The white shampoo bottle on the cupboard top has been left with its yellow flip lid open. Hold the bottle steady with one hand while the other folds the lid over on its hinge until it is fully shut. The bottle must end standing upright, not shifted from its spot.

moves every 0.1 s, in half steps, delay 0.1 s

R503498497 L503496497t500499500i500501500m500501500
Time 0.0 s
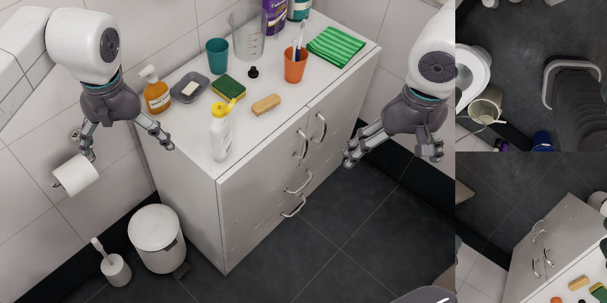C555 R568649353500600500400500502126t500425646i512574647m488574647e650603308 L452648362500600500600500498126t500575645i512426647m488426647e415592275

R499502504503496503500t500506500i500494500m500494500 L506500502503502500500t500494500i500506500m500506500
R490506515507490507500t500512500i500489500m500489500 L512504508508502499500t500488500i500512500m500512500
R482514529515484510500t500511500i500489500m500489500 L519510514514504496500t500488500i500512500m500512500
R476520540518478513500t500509499i500490499m500490499 L524514521521508494500t500490500i500511500m500511500
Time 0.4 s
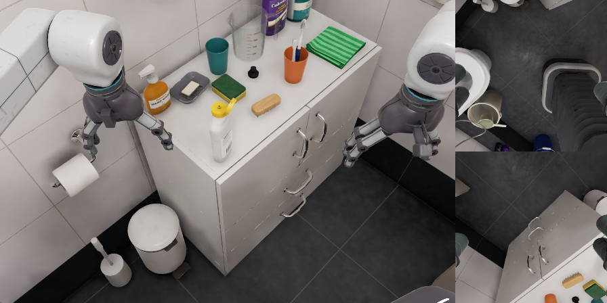C555 R566650355497600503400497497114t500434646i512565647m488565647e651604309 L453649363501600504600500497114t500566646i512435647m488435647e415592275

R473524543521476516500t500507500i500489500m500489500 L525518523522508496500t500493500i500511500m500511500
R470524546522474517500t500506500i500489500m500489500 L527518524522508496500t500495500i500511500m500511500
R470524546522474517500t500506500i500488500m500488500 L528520525524508494500t500495500i500511500m500511500
R472524544521474516500t500506500i500489500m500489500 L526520525524508494500t500494500i500504500m500504500
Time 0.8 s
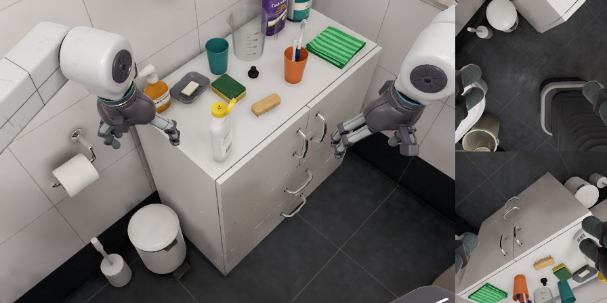C555 R560655365485597516403488479092t500443646i512552647m488552647e651608311 L459653369505598519600497491092t500557646i512448647m488448647e413594274

R470526546522474517500t500507500i500489500m500489500 L526522525522508493500t500493500i500504500m500504500
R469526544522474517500t500508500i500488500m500488500 L526522525522510493500t500492500i500503500m500503500
R469526544522474517500t500509500i500488500m500488500 L526522525524510494500t500499500i500504500m500504500
R469526544522474517500t500509500i500495500m500495500 L524522524524508494500t500490500i500512499m500512499
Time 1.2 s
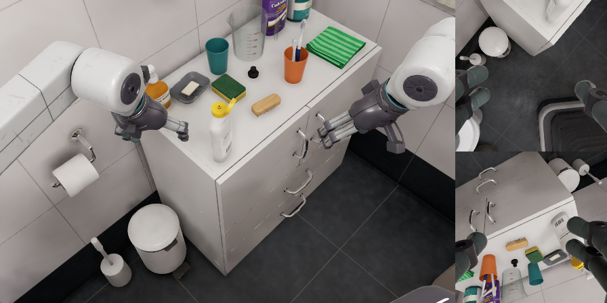C555 R553661376470592526411482459070t500451646i512539647m488539647e652615314 L464658376511593534598495483079t500549646i512454647m488454647e410598274

R470528543522474517500t500509500i500495500m500495500 L524522524522508496500t500498500i500501500m500501500
R469528544522474517500t500509500i500496500m500496500 L524524524522508496500t500495500i500503500m500503500
R469526544522476517500t500503500i500499500m500499500 L524526524524508494500t500501499i500495500m500495500
R467528543522474517500t500507499i500492499m500492499 L521526524524508494500
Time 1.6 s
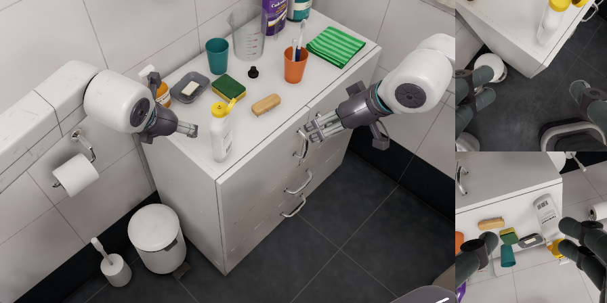C555 R545667386454582532423480440053t500462646i512532647m488532647e652624317 L469664382516586548597495477070t500545646i512458647m488458647e408601275

R467528540522474517500t500503500i500499500m500499500 L520526523524508494500
R466530542522474517500t500505500 L521528524524508494500t500501500
R466530542522474517500i500502500m500502500 L523530523524508494500
R466530542521474519500 L520530523522508496500
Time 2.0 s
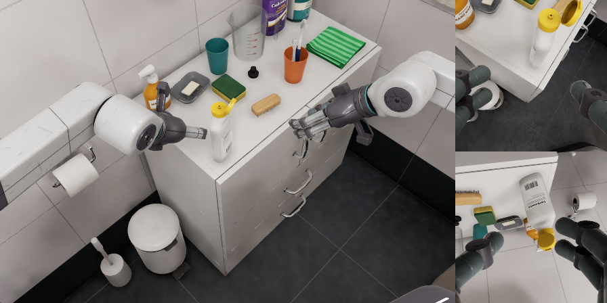C555 R537673395438571534438483424047t500466646i512530647m488530647e651635320 L473670388523577560595495470074t500546645i512455646m488455646e407605276

R464532540522474517500 L518530522522508496500
R464532538522476517500 L518530522522508493500
R462532533522476517500 L517532520522508493500
R461534532522474517500 L514534520524508494500
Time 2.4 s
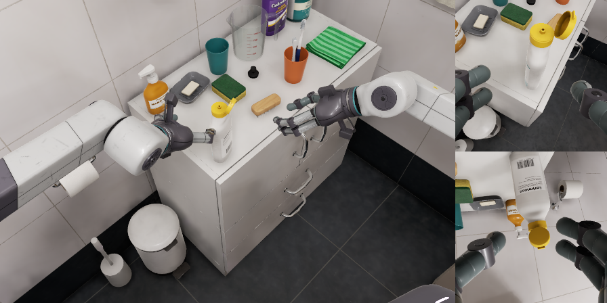C555 R529680404424558531455488412046t500468646i512531647m488531647e645650323 L477677393530565570593496464074t500546645i512455646m488455646e407607280

R461532526521476516500 L515530519522508496500
R466530521518480513500 L514528515518508497500
R472522513515484510500 L510520509514506496500
R481516507512488508500 L505514507511504496500
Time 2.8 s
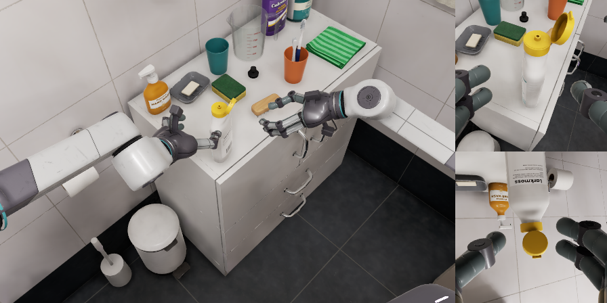C555 R521687409415546524471497404046t500468646i512531647m488531647e635666325 L479684398535554577591499458074t500546645i512455646m488455646e408608285

R487508502507492507500 L503508503
L503500500503500500500
hold
hold
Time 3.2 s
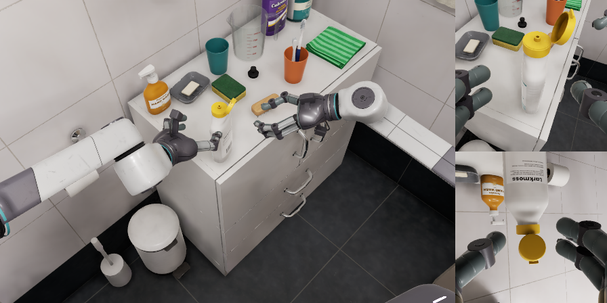C555 R518689410412542522476500403046t500468646i512531647m488531647e630671325 L480685399537550578590500457074t500546645i512455646m488455646e406615285

hold
L501498499
hold
R501494496
hold
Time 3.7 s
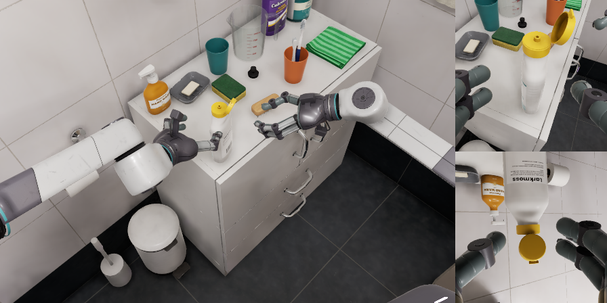C555 R518689410412542522476500403046t500468646i512531647m488531647e630671325 L480685399537550578590500457074t500546645i512455646m488455646e406615285

R504494496
hold
hold
R496496499t500504500i500497500m500497500 L509518508
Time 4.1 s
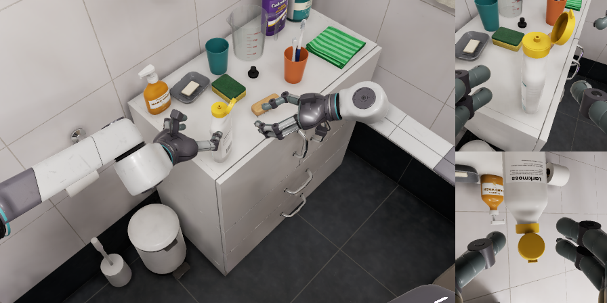C555 R519688410412542522476500403046t500468646i512531647m488531647e631671325 L480685399537550578590500457074t500546645i512455646m488455646e406615285

R487494499t500505500i500495500m500495500 L518538519t500497500i500503500m500503500
R480494501501500499500t500506500i500495500m500495500 L524556530t500496500
R476492503t500506500i500495500m500495500 L529560539501498501500t500498500i500502500m500502500
R475492502t500506500i500495500m500495500 L531562546t500499500i500501500m500501500
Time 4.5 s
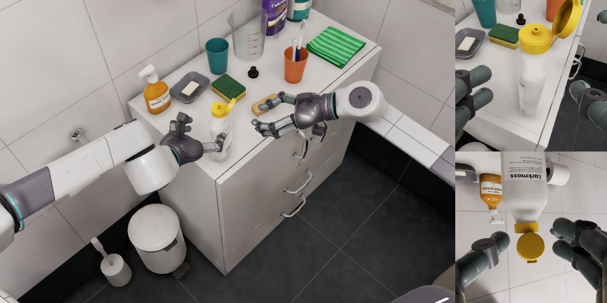C555 R516688410412542522476500403038t500472646i512527647m488527647e629670325 L483693403537550578590500457070t500544645i512457646m488457646e407621292

R475492502t500506500i500495500m500495500 L533556548t500495500i500504500m500504500
R477492501t500506500i500495500m500495500 L528544544t500498500i500502500m500502500
R482492500t500506500i500495500m500495500 L523532537t500495500i500505500m500505500
R487492499t500506500i500495500m500495500 L517520529t500495500i500505500m500505500
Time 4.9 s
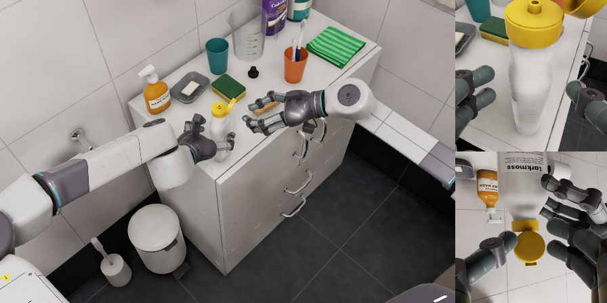C555 R510687411412542522476500403025t500479646i512521647m488521647e624669327 L489705413536550579591500458064t500541645i512459646m488459646e413630304

R491494498t500506500i500495500m500495500 L512512519i500505500m500505500
Rt500506500i500495500m500495500 L506504508500500500500t500495500i500505500m500505500
R500496497t500506500i500495500m500495500 Lt500495500i500505500m500505500
Rt500506500i500495500m500495500 L501496499t500495500i500505500m500505500
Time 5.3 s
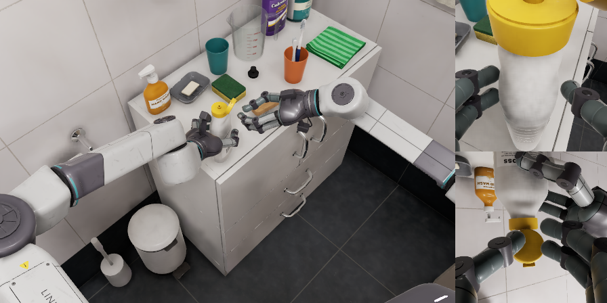C555 R508687412412542522476500403012t500487646i512516647m488516647e622668327 L491709418536550579591500458054t500536646i512465647m488465647e417632309

Rt500506500i500495500m500495500 Lt500495500i500505500m500505500
Ri500495500m500495500 Lt500495500i500505500m500505500
Ri500495500m500495500 Lt500495500i500505500m500505500
Ri500495500m500495500 Lt500495500i500505500m500505500
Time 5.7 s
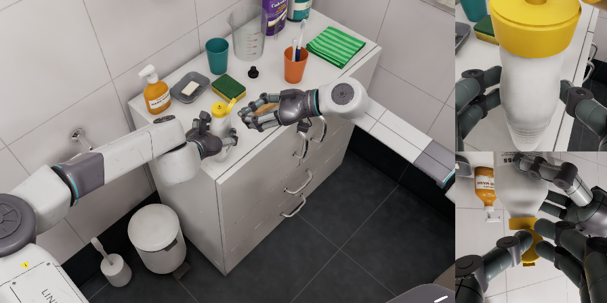C555 R508687412412542522476500403000t500494646i512510647m488510647e622668327 L491709418536550579591500458043t500530646i512470647m488470647e417632309

Rt500502499i500499499m500499499 Lt500497499i500502499m500502499
Rt500506497i500496498m500496498 Lt500492498i500505499m500506499
Rt500510495i500493497m500493497 Lt500487496i500509498m500509498
Rt500512494i500491496m500491496 L503494497t500487496i500510498m500510498
R503496497t500505498i500496499m500496499 Lt500486496i500511497m500511497
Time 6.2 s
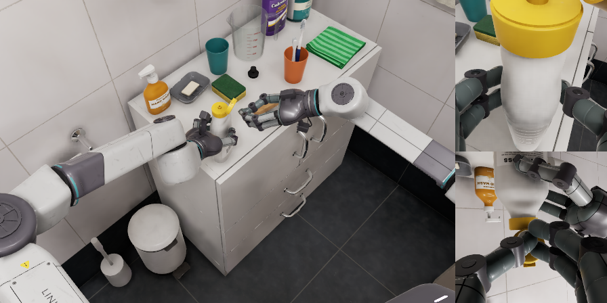C555 R508687412412542522476500403000t500498644i512505646m488505646e622668327 L491709418537550579591500458039t500527645i512472647m488472647e417632309

Rt500501500i500500501m500500501 L504492496
R504496496i500500501m500500501
Ri500499499m500499499
R503496497t500501499i500499499m500499499 L500494497
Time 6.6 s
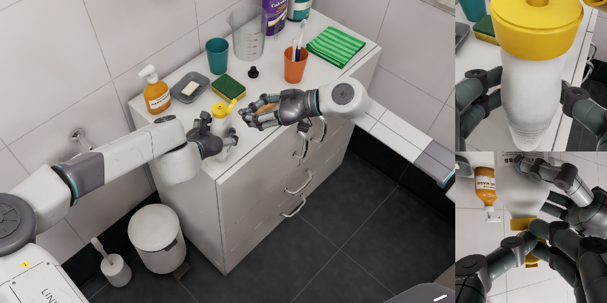C555 R508687412412542522476500403000t500497645i512506647m488506647e622668327 L491709418537550579591500458038t500527645i512472646m488472646e417632309

hold
Ri500498499m500498499
R499494499
R489490504
R481484507
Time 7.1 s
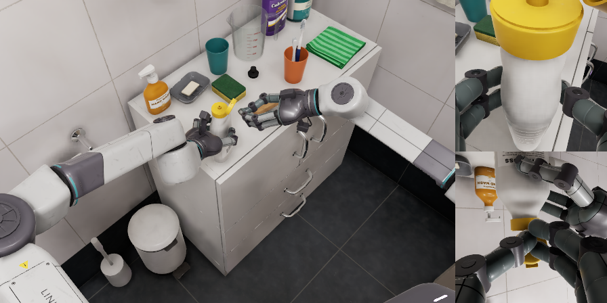C555 R507686412412542522476500403000t500497645i512506646m488506646e621668328 L491709418536550579591500458038t500527645i512472646m488472646e417632308

R478478507498500496500 L503496497
R476474506498500493500
R475472504498500493500
R472476505498500493500
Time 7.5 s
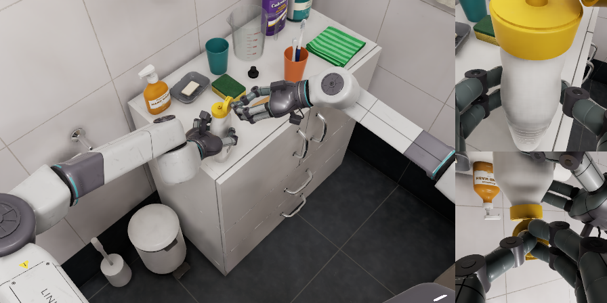C555 R502683414413545521476500403000t500497645i512506646m488506646e616664330 L491709418537550579591500458038t500527645i512472646m488472646e417632308

R471476509498502493500
R472480510499502492500
R472486510499500492500
R474492512498500493500
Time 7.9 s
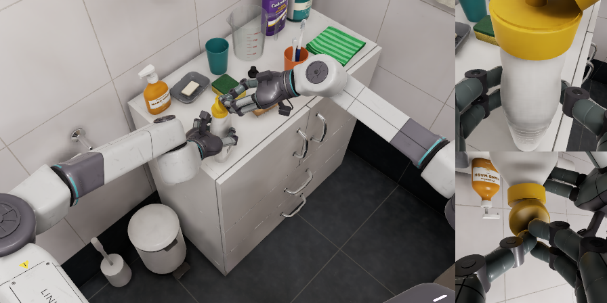C555 R496679417416550521475500403000t500497645i512506646m488506646e607658331 L491709418537550579591500458038t500527645i512472646m488472646e417632308

R475502510498500493500
R482508508500500494500
R488516505
R494522500
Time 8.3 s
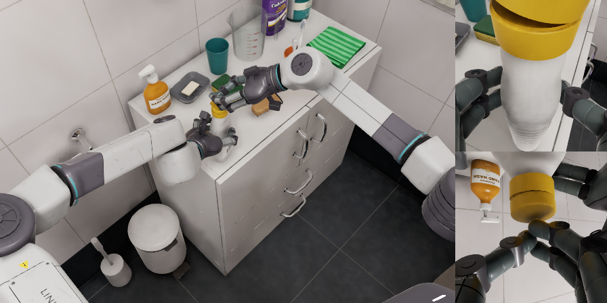C555 R491681420418554520476500403000t500497645i512506646m488506646e596655331 L491709418537550579591500458038t500527645i512472646m488472646e417632309

R500524497i500499500
R503524497
R503524497
R504524498
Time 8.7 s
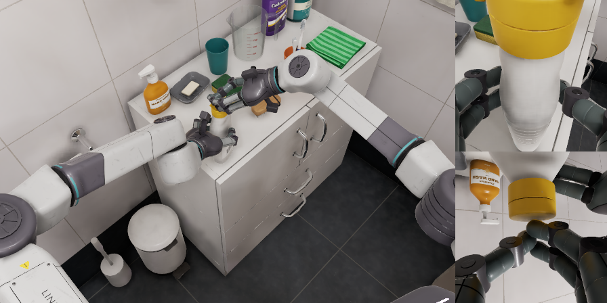C555 R490682420418553520476500403000t500496645i512504644m488506646e592656330 L491709418536550579591500458038t500527645i512472646m488472646e417632309

R504524498m500499500
hold
R504520498t500500499i500502502m500501500 Lt500493498i500506499m500506499
R505508497t500491501i500511503m500508501 Lt500499500i500501500m500501500
R508494497t500481501i500518503m500516501 Lt500501500i500499500m500499500
R512476495t500478501i500518502m500521500 Lt500501500i500498500m500498500
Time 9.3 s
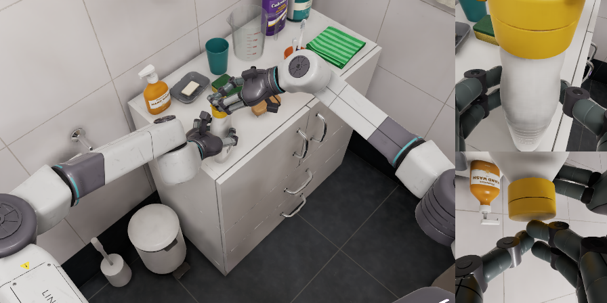C555 R490682420418554521476500403000t500492645i512505644m488509646e592656330 L491709418537550579591500458040t500528646i512471647m488471647e417632309

R516458490t500483500i500522502m500516500 Lt500502500i500498500m500498500
R523448489 Lt500502500i500497500m500497500
R530450487i500507500 L499494492t500509500i500493500m500493500
R533456487 L496490483t500514500i500487500m500488500
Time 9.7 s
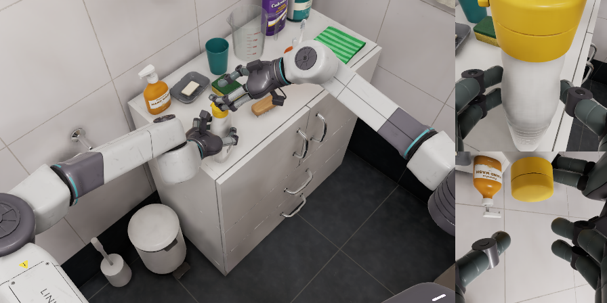C555 R493675419419554521476500403039t500472645i512528647m488527647e598653332 L491708418537550579591500458045t500531646i512469647m488468647e417632308

R536460489 L488482471t500517500i500484500m500484500
R538462488500500500500 L482472457i500488500m500489500
R539466486 L475464443
R540468485 L472454429
